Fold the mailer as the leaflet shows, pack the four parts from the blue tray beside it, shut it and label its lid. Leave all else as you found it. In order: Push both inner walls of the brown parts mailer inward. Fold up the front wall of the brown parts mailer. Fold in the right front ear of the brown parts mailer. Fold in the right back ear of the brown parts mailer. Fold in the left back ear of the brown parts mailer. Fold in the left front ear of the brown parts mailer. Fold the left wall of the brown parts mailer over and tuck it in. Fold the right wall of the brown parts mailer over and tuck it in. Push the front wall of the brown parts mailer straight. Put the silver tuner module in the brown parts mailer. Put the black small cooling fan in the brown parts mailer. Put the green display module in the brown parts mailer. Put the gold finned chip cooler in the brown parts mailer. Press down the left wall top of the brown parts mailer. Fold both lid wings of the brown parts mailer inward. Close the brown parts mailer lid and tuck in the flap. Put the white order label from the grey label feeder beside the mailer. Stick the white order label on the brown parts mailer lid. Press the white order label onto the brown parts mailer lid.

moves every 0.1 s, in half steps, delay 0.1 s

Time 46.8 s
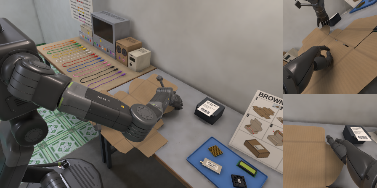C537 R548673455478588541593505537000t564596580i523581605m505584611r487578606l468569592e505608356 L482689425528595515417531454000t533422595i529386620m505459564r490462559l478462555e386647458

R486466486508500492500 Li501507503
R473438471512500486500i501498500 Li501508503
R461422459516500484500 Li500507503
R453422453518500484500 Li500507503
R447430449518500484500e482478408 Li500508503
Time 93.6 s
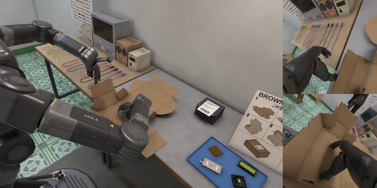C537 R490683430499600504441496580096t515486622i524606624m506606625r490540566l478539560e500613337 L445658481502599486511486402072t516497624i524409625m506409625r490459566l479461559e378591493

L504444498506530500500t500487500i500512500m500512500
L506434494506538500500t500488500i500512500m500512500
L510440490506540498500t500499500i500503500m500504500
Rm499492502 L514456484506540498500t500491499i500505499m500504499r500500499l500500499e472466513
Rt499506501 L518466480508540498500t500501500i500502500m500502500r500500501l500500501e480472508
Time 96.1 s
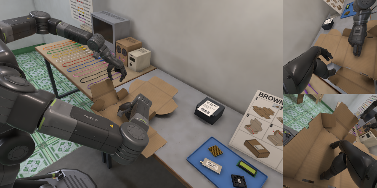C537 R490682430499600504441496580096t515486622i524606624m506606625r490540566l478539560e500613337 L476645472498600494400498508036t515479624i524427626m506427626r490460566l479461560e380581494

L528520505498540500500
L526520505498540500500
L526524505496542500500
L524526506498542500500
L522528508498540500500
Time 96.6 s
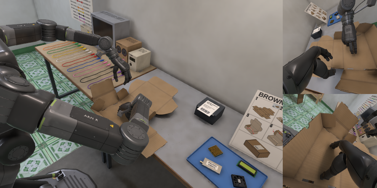C537 R490682430499600504440496580096t515486622i524606624m506606625r490540566l478539560e500613337 L481650473495600492408499539036t515479624i524427626m506427626r490460566l479461560e387588490

L520524508498538500500
L514516504498524500500
Rm499493502 L508508500500510498500
hold
hold
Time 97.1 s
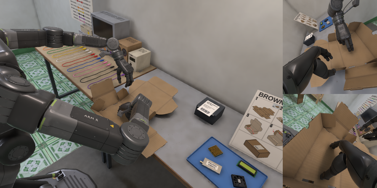C537 R490682430499600504440497580096t515486622i524606624m506606625r490540566l478539560e500613337 L484653474495600492419500558036t515479624i524427626m506427626r490460566l479461560e396594484

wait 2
L502502500
L500502500
hold
Rm500493502
hold
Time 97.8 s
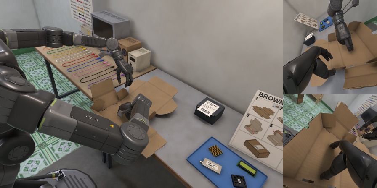C537 R490682430499600504440497580096t515486622i524606624m506606625r490540566l478539560e500613337 L484653475495600492419500558036t515479624i524427626m506427626r490460566l479461560e395594484

hold
Rt498506501
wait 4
L502516498e494500504
L502530496
Rm499492503 L500538498
L500538498
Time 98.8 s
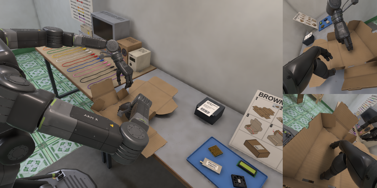C537 R491682430499600503441497580096t515487622i524606624m507607625r490540566l478539560e500613337 L484657474495600492419500558036t515479624i524427626m506427626r490460566l479461560e395594483

L500536498
L500538496
L500538498
Rm499492502 L502534498
L502524498
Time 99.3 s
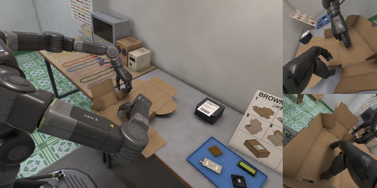C537 R490682430499600504441496580096t515487622i524606624m506607626r490540566l478539560e500613337 L483667474495600492419500558036t515479624i524427626m506427626r490460566l479461560e396600481

hold
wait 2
Lt500495500i500507500m500505500
hold
Lt500495500i500507500m500506500
Lt500496500i500507500m500506500
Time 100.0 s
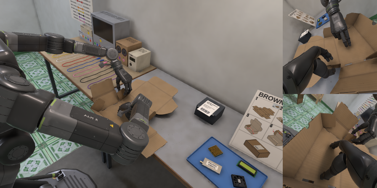C537 R490682430499600504441496580096t515487622i524606624m506606626r490540566l478539560e500613337 L483668474495600492419500558029t515475624i524433626m506431626r490460566l479461560e396601481

Rm499492501 Lt500496500i500507500m500506500
Lt500496500i500507499m500506500
Lt500496500i500507499m500506500
Lt499496500i500507500m500506500
Lt499495500m500506500
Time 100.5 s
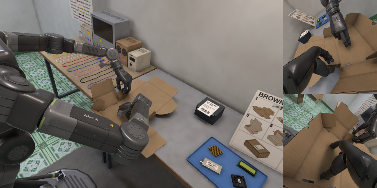C537 R490683430499600503441497580096t515486622i524606624m506606625r490540566l478539560e500613337 L483668474495600492419500558013t516470624i524443625m506440626r490460566l479461560e396601481

Lt500495500i499505500m500506500
Rm499492503 Lt500495500m500506500
Lt500494500
Lt501492497i499505498m500504497
Lt503477490i497512495m499511493r500500497l500500498
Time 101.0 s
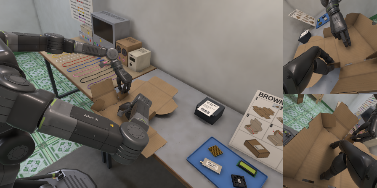C537 R490683430499600503440497580096t515486622i524606624m506607625r490540566l478539560e500613337 L483668474495600492419500558001t515464625i523449626m506447627r490460566l479461560e396601481

Lt505464480i495518491m498518488l501500497
Lt506462478i494519490m498519487r500500497
Lt506462479i494519490m498520487r500500497l501499497
Lt506463479i494520490
Lr500500497l500500498
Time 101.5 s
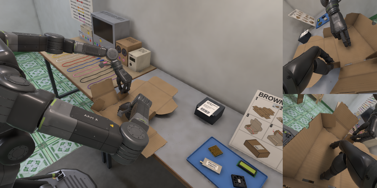C537 R490682430499600503441497580096t515486622i524606624m506606625r490540566l478539560e500613337 L483668473495600492419500558000t515461624i524451625m506448625r490460562l479460556e396601481

L500500496502500500500r500500497l500500498
L490498486504500500500
L479498474506500498500m498520488r500499497l500499498
L475502469508498496500
L475506465510498494500e453488533
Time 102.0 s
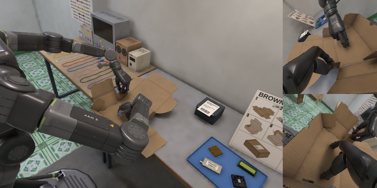C537 R490682430499600503440497580096t515486622i524606624m506606625r490540566l478539560e500613337 L481668471496600495419500558000t514461624i523451625m506448625r491459558l479460553e392601483

L475512463510498494500t507462479m498519489r499499499l500499499e459484529
Rt499506501 L475518463512496494500e462490523
L477524464512496492500e464492519
L477528464512496492500t508462478i494520489r500499499l500500499e472496515
L479534466512496494500
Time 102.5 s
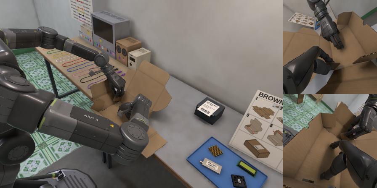C537 R490682430499600503440497580096t515487622i524606624m506607625r490540566l478539560e500613337 L475670464504600506417500556000t513462624i523451625m506449624r490458557l478458552e384597489

L483538468510496496500t509462478m498517490
Rm500492503 L488538476508496498500
L490534482504496500500m498516491
hold
L498516494i493522488m499515492
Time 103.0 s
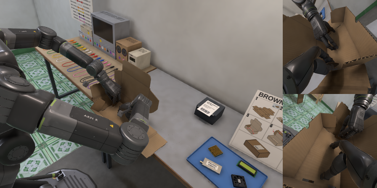C537 R491682430499600504440496580096t515487622i524606624m506607626r490540566l478539560e500613337 L472676458510598516415500553000t514462624i524450625m506450623r490457556l478458551e382598489

hold
hold
R500504492 L500512496m499514493
R500476490m499491502
R502450492t500502501
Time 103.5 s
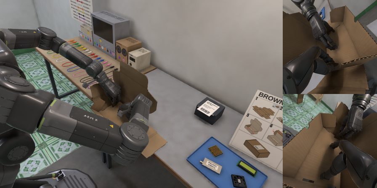C537 R490682430499600503440497580096t514489622i524606624m506606626r490540566l478539560e500613336 L472676458510598516415500552000t514462624i524451625m505450623r490457556l478458551e382599489

R506428494500502500500t501497501m500502499
R508418482504506504500t501496500m501507498
R513414466510510508500m501507498
R521424442516512512500
R526446421520512514500e492468402
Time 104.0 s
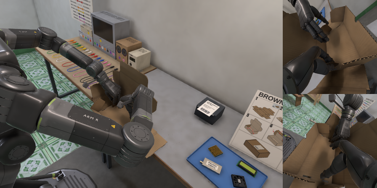C537 R492664426497600505444494582096t515488623i524606624m506605626r490540566l478539560e503605328 L472676458510598516415500552000t514462624i524451625m507450623r490457556l478458551e382599489

R530478403526512515500 Lt509461478i492523488m498513494
R532506395528512517500
R532522391528510517500
R534526389528510517500
R534526391528510515500
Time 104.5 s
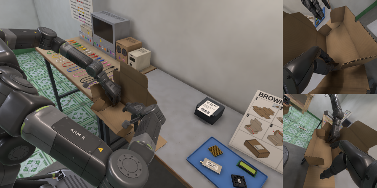C537 R498659404486595528455469584096t515488623i524606624m507606626r490540566l478539560e497600300 L472676458510598516415500552000t514462624i524451625m506451624r490457556l478458551e382599490

R534524397528510515500
R523516436518508510500
R509510474
hold
R502504498
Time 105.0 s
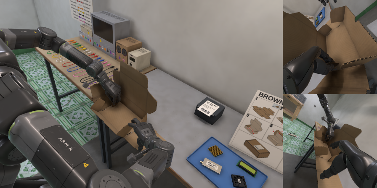C537 R504662385480587546465450579096t515488623i524606624m507606626r490540566l478539560e490597288 L472676458510598516415500552000t514462624i524451625m506451624r490457556l478458551e382599490

Lt510461477i492524487m499512494
hold
hold
R500504496
hold
hold
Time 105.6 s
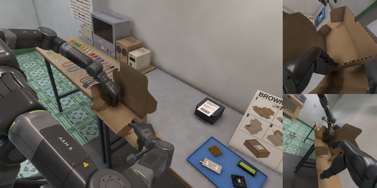C537 R504662385479587545465450579096t515488623i524606624m507606626r490540566l478539560e490597288 L472676458510598516415500552000t514462624i523451625m505450624r490457556l478458551e382599490

hold
Rt505502501i500502499m500501500
Rt533523502i501513494m500509499r500499507l501500501
Rt556553490i502523487m499524493r499507532l500500514 Li492524486m500511495
Rt553580469i502529480m498532487r494547553l492523541
Rt516588454i502524480m498535480r494592533l481563537
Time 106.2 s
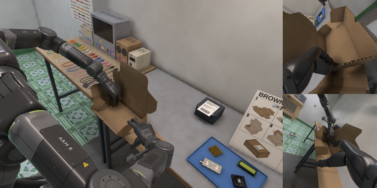C537 R504662385479587545465450579087t561521621i525623615m506623622r489541588l479538569e490597288 L472676458510598516415500552000t514462624i524451625m502450624r490457556l478458551e382599490

Rt484568460m499519488r494591502l479578512
Rt479536477i501507492m499510491l487558488
Rt488514490m500505495r499517488l498523487
Rt494504498r499509491l502508493 Lt510461477i492525485
R496524506l501505495
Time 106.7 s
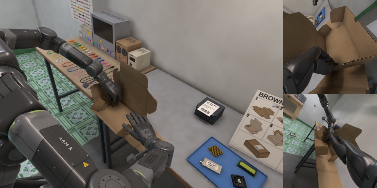C537 R504662385479587545465450579030t559603574i527643597m504652603r483639603l460618590e490597288 L472676458510598515415500552000t514462624i524451625m502450624r490457556l478458551e382599490

R482564520500498500500e488562520
R477590526l500502497e481586528
R482584520l500502498e483572528
R494562512e490544522
R500544506l500501499e494530518
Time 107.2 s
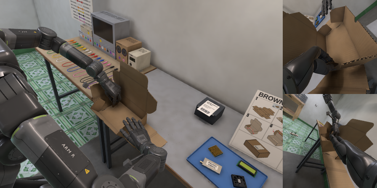C537 R500678390479587545464450579030t555604575i527643597m505653602r482645598l460623586e487611293 L472676458510598515415500552000t514462624i523450625m502450624r490457556l478458551e382599489

R508530506l499501498e492526516 Lt509461477i492526484m503512494
R512522508m500499501e494524516
R514520510
R516520512498498498500l500501499 Lt509462478i492527484m500511495
R516520514i500497504m501496504
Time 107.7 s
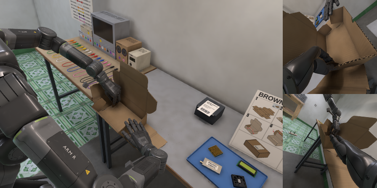C537 R502683393479586547464449578033t555604575i527647592m503656599r482645598l460622587e485618298 L472676458510598516415500552000t515462624i524450625m506450624r490457556l478458551e382599489

R514520516496496498500m502496505l500502498
R512518516l500502498
R512518514496496498500i501495507m502497504
R512520514498496498500i501494507m502497503
R512520516498494498500i501493509
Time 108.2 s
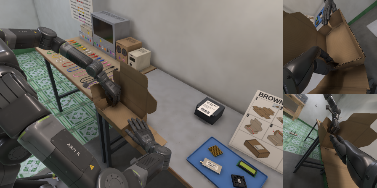C537 R506685397477586546463449577032t555604575i526648591m504653603r482645598l460624584e486622304 L472676458510598515415500552000t515461624i523450625m508450625r490457556l478458551e382599490

R508520516496494498500i502492509l500499501
R506522516496492496500i502491511m501501499
R502522514498490496500i503492510m499502498
R498522512498490496500i503492509m499502498
R494522510496490498500i505491510
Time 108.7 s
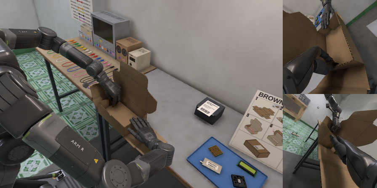C537 R508687403475585546459448575031t555604575i524646594m505652603r484646596l460623585e488625314 L472676458510598516415500552000t515461624i523450625m508450625r490457556l478458551e382599489

R494520504
R496518500494496496500i505490511r496497503
Ri505489512
Ri506489512r495496504l500499501
Ri506488512 Lt505479491i496514493m498506497
Ri506488512r495497504 Lt500501500i500501500m500501500
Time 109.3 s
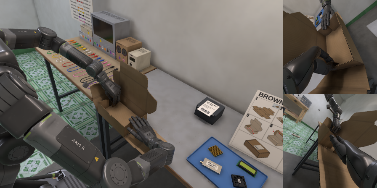C537 R507687404474585546458447573031t555604575i525645594m505653603r484646596l460623585e488626315 L472676458510598516415500552000t515461624i523450625m508450625r490457556l478458551e382599489

Ri506488512r495497504 Li500499500m500499500
Rr495497504 Lt500501500i499498500m501498500
Ri506488512r494496504 Lt501500500i500497500m500497500
Lt501501500i501492502m500497500
Rr494495505 Lt501506500i500490499m500490500r500500503l500501503
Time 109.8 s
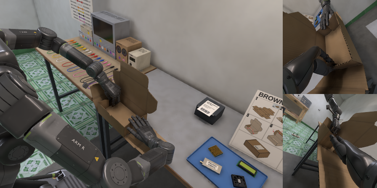C537 R507687404474585546458447573030t555604575i526644597m505653603r483646596l459623585e488626315 L471677458509598515415500552003t514466624i523450626m508447625r490457556l478458551e382599489

Ri506489511r495495506 Lt501513500i502477499m500485500r500501504
Lt500516500i500481499m499482500r500502507l501502506
Rr496494507l502499501 Lt500517500i500480500m498482500l501501504
Rr495495506 Lt500517500i500484500m498483500r500500504l500500503
Rr495494506l503500500 Lt500517500i500483500m499483500r500500502l500500502
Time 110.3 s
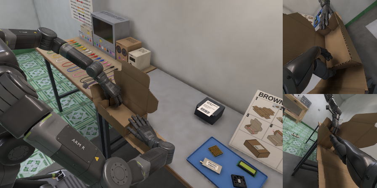C537 R507687404474584547458446573030t555604575i527643597m505653603r482647595l459622585e488626316 L471677458509598515415500552045t515484624i523424626m507424625r490459563l479460557e382599489

Lt500515500i500488500m500488500r500500502l501501502
Ri504489510l503500501 Lt500512499m500493500l501501502
Rr496492507l503499501 Lt500508499r500500502
Rr496492508l503500501 Lt500505499
Ri504490510 L500488498
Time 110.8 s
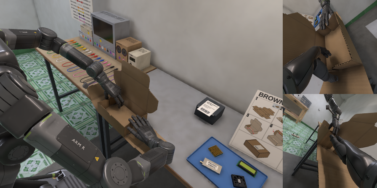C537 R507687404474584547458446573029t555604575i527642598m505653603r482645597l459623585e488626316 L471677458509598515415500552077t515502624i524410626m507410625r490459566l479461559e382599489

Rr495495506 L498464496
Rr495494507l504500500 L498442496t500497500e480464518
Ri504490510r496493508 L494432496498496500500t500494501e478458520
L484422500496486502500t500494501
Ri504491509r495492508 L472414505492476504500
